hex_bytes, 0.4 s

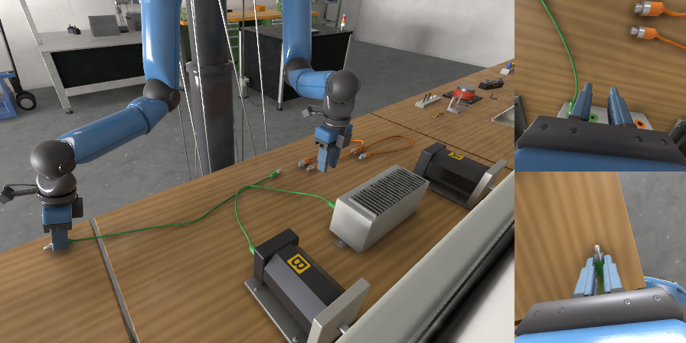R -452 523 428, -25 96 -13, -48 -1 88, 16. L 208 436 642, 1 100 0, 81 0 59, 29. Base. Camera 546, 1 59 81, 100 -2 0

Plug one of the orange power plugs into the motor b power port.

8197F28278178187BCFFF800800800800800800B06800800800
